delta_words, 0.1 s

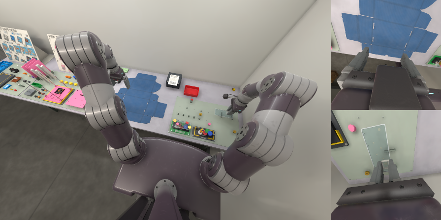R 440 663 363, 0 100 0, 24 0 97, 19. L -289 540 494, 0 100 0, 97 0 -24, 94. Base. Camera 753, 0 87 50, 100 0 0

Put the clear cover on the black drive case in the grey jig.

R left 44 down 1 near 38 tipaway 0 close 18 L right 0 tipaway 0 B500500500
